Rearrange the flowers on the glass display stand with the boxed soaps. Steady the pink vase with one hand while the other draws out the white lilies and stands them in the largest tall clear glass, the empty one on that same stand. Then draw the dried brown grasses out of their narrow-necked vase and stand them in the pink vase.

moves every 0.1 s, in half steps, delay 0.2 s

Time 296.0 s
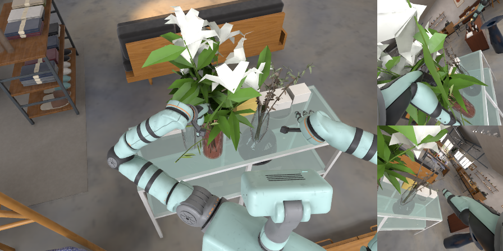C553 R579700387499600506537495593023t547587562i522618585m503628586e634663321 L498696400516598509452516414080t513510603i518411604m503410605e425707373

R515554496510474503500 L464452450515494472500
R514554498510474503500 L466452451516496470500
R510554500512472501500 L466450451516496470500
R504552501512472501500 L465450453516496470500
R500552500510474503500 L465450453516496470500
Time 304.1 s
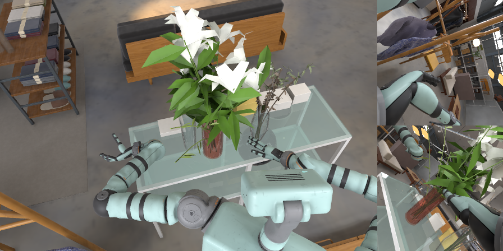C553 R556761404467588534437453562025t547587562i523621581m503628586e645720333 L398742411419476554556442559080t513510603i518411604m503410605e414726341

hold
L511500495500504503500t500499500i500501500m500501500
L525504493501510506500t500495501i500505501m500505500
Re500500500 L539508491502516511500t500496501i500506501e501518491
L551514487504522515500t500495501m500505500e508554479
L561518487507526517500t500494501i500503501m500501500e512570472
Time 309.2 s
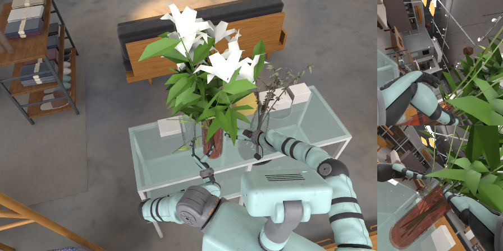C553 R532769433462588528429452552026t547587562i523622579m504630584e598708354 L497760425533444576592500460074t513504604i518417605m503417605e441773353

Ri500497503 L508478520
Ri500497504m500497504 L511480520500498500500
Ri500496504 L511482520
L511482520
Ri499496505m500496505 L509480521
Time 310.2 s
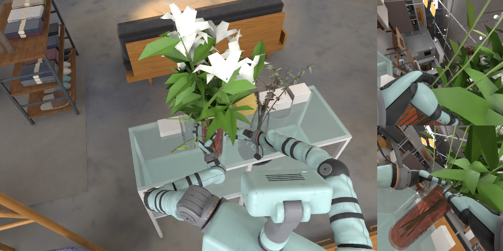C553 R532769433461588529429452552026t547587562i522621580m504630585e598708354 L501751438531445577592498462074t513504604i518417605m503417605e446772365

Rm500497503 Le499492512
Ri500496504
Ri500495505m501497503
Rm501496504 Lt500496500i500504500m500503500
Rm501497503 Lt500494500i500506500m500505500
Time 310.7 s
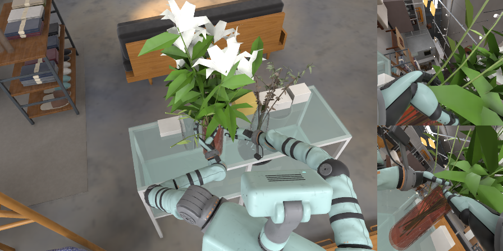C553 R532769433461588529429452552025t547587562i522620581m503629586e598708354 L502750439531445578592498461074t513504604i518417605m503417605e446771367

Rm501497502 Lt500494500i500506500m500505500
Rm501497502 Lt500494500i500506500m500505500
Rm501497501 Lt500494500i500506500m500505500
Lt500494500i500506500m500505500
Lt499500500i500506500m500505500
R501502496m500497501 Li500505500m500505500
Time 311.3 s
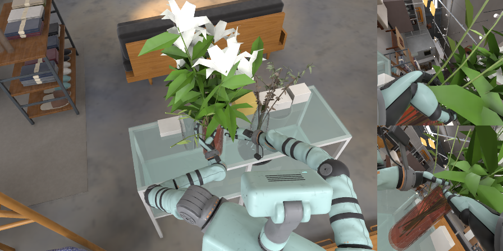C553 R532769433461588529429452552025t547587562i522620581m504629586e598708354 L502750439531445578592498461055t513495604i518427605m504425605e446771367

Ri500495506m500499500 Lt500502500i500505500m500505500
Rm500500499 Li500505500m500505500
Ri500495506m500497504 Li500505500m500505500
Li500505500m500505500
Ri500495505 Li500505500m500505500
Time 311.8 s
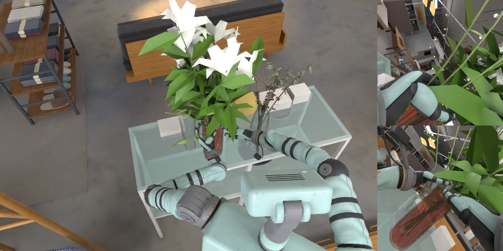C553 R532769433461588528429452552025t547587562i523621581m504629583e598708354 L502750439531445578592498461048t513495604i518435605m504433605e446771367

Ri500494506m500496505 Li500504500m500505500
Ri500495505m500499502 Li500504500m500505500
Ri500495506 Li500504500m500505500
Rm500498503 Li500504500m500505500
Li500505500m500505500
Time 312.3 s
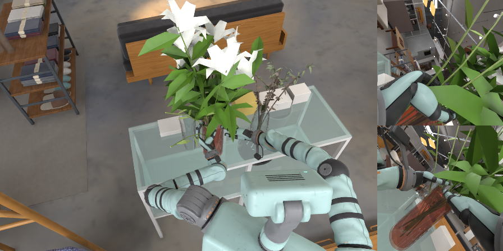C553 R532769433461588529429452552025t547587562i523621581m504629585e598708354 L502750439531445578592498461041t513495604i518442605m504441605e446771367

Ri500496505m500497504 Li500505500m500505500
Ri500495505m500495505 Li500500499m500505500
Ri500494506 Li500499500m500505500
Ri500495505 Lm500505500
Rm500495506 Lm500505500
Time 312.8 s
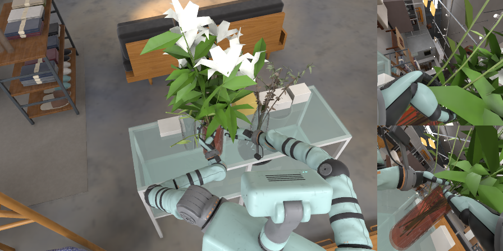C553 R532769433461588529429452552025t547587562i523621581m504629585e598708354 L502749439531445578592498462036t513495604i518445605m504448605e446771367

Ri499495505m500495506 Lm500505500
Lm500505500
Rm500496505 Lt500491500i500505499m500502499
Ri500495505m500496504 Lt501477498i499513496m500505497
Rm500496504 Lt502466493i499520492m500509494
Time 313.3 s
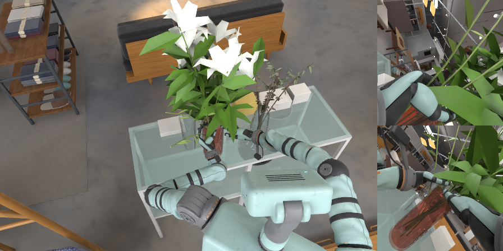C553 R532769433461588529429452552024t547587562i522620581m504628586e598708354 L502749439531445578592498462033t513495604i518444606m504454606e446771367

Lt503469491i499521490m501511493
Lt503476491i499524489m501514493
Lt503481494i499523491m500515494
Rm500497504 Lt503484496i498520493m499514495
Lt504482494i499521491m500514493
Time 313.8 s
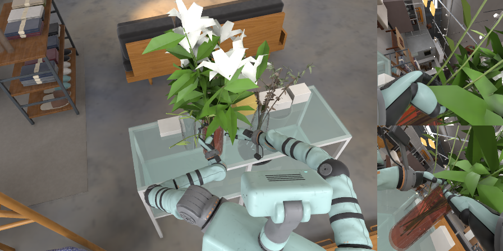C553 R532769433461588529429452552025t547587562i522620581m504629586e598708354 L502750439531445578592498462010t512476603i518450604m505457604e446771367

L502496497t505476491i499524488m501515491
Rm500495505 L505492493502498497500
Rm500494506 L506486487505496496500
Rm499494505 L507480483508494496500
Rm499496503 L507478480508492496500
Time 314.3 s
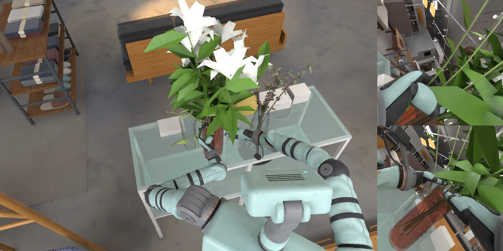C553 R532769433461587529429451551025t547587562i523620581m504629586e598708354 L502749439530444578593498463010t511478603i518451605m503459605e447772366

Rm499498502 L507478480508492496500
Rm499497502 L508476481508492496500
Rm500498502 L506462485508492496500
Rm500497503 L502446487507494497500t503483495i499519491m501512493
Rm500498502 L498432489506496499500t503484496i499519492m501511494
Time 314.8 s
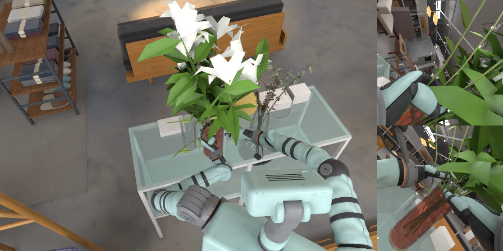C553 R532769433461587529429452551024t547587562i522620581m504628586e598708354 L503743434521438576596497471010t512478603i518451604m504459605e454778364

L497424490504498498500t504481494i499521491m501512493
Rm499498503 L497420493t505477492i501523489m501513492
Rm499499503 L498420496503498500500t505475491i500524488e506486533
Rm500498503 L499418494e509484539
Rm500497504 L501414496
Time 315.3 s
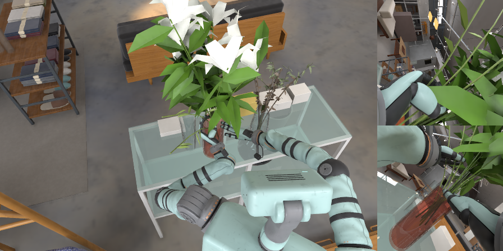C553 R532769433461588529429452552025t547587562i522621581m503629585e598708354 L503724432518436575596496473010t513478603i517451605m504459604e456776370

Ri500495506 L502408497503500502500
L505402496503498502500i498522489m501514492
Rm500494506 L507402497
Ri500495505m500497503 L507402497500498503500
Ri500496504m500495505 L498404499502496504500e529456560
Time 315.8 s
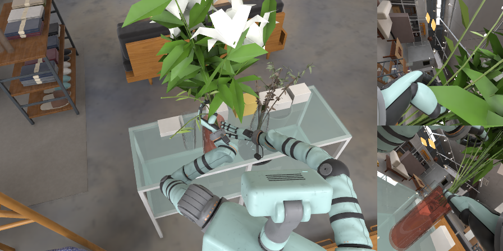C553 R532769433461588529429452552025t547587562i522621581m503629586e598708354 L503699432517436575597497475010t513478603i518451605m504460604e465771383

R502500494i500496505m500497502 L483414503502496504500
R506490492i500495505m500498502 L456450510500492503500
R513480485i500496505m500498502 L430486516500488503500
R526482470i500496504m500498502 L420502519499488504500
R540488460i500501499m500501499 L425506516499490504500
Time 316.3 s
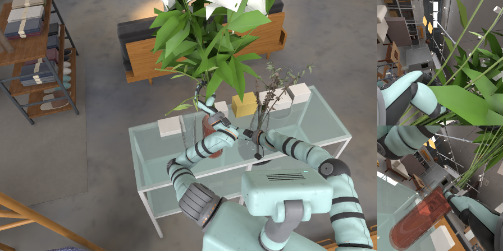C553 R533767432462588528429452552023t547587562i523618584m504627587e600705354 L497680435515437576598500480010t513478603i518451605m503460605e462762391

R540492460i500502497m500502498 L443504511500492503500
R532494469i500504496 L463502508502492501500
R515496482i500503497 L482500505
L494498501
hold
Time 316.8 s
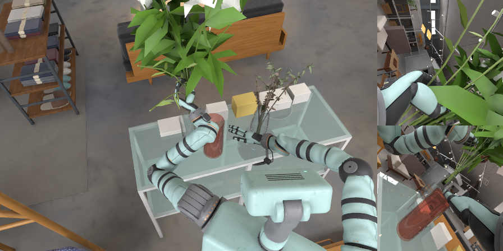C553 R541765425462588528429453552024t547587562i523620582m504628586e614703351 L481682439511437577599503488010t513478603i518451605m503460605e449759384

hold
hold
hold
R503498495 L503494495
R503498495 L503494495
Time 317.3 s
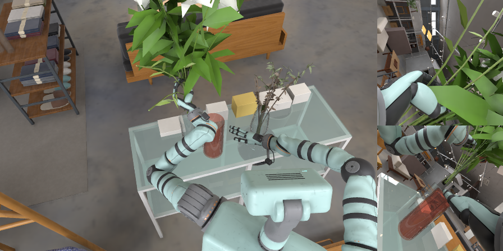C553 R541765424462588528429453552025t547587562i523621582m504628586e614702351 L480682440511437577599503489010t513478603i518451605m503460605e449759384

R503498495 L503496495
hold
hold
hold
R512496484 L496504499499498502500
R525496471 L492514501498496503500
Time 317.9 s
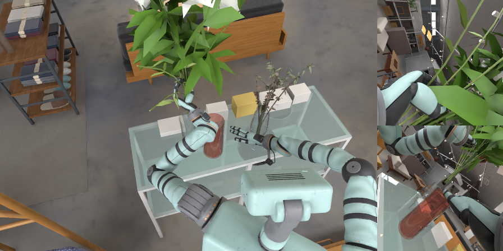C553 R542766424462588528429453552025t547587562i523621582m504628586e614702351 L481682439511437577599503488010t513478603i518451605m503460605e450759384

R546496456 L496526499500496503500t503476492
R562498441 L500538497500494503500
R575496433 L504546498500494500500e499522477
R582496433499504502500 L507548497500494500500
R587496436499510502500 L504550498500494500500i498523488
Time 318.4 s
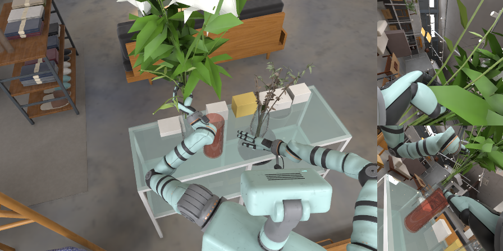C553 R551766416462588529429453552025t547587562i523621582m504628586e629704345 L479689440509439578600505492010t513479603i518451605m503460605e448763380

R591494444500516500500 L502550497501494498500
R593490451500520500500 L504556498501494498500
R597488456498522499500 L504562498500494500500i498521490
R599488460497524500500 L504564498500494500500
R598488462499526502500 L504566498500492500500
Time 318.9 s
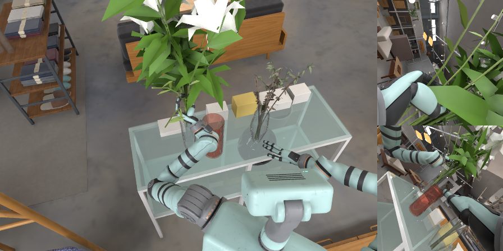C553 R578764399467588534437452561025t547587562i523621582m504628586e658713319 L480707440504439579600505498010t513479603i518452604m503460605e450772370

R598490462500526500500e540502413 L506566499500492500500i498523489
R598490462500526500500 L506564499501494498500
R600488463500526500500 L503562500501496498500
R597488463500526500500 L503560500500496500500e507510483
R590488466500524500500 L500554500
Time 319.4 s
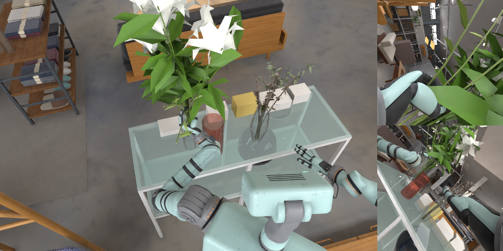C553 R606761389475588541454452575025t547587562i523621582m504628586e668713294 L481726440499439579600504504010t513479603i517451605m503460605e454779363

R581490469500522500500 L497548500498498499500
R561492477500516500500 L499544502
R540494484498510499500 L499542502498500499500
R520496492498506499500 L497536500
L497528500
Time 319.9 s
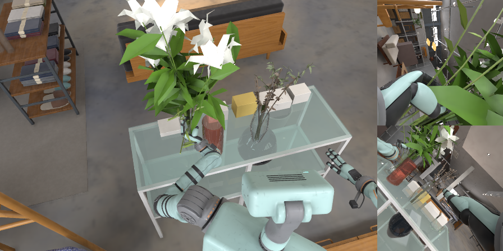C553 R627759381484588545470452583025t547587562i523621582m504628586e670710278 L481741441498440580600505506010t513479603i517451605m503460605e455781359

L498520499
L500518497
L500516497
L498514499498500499500
hold
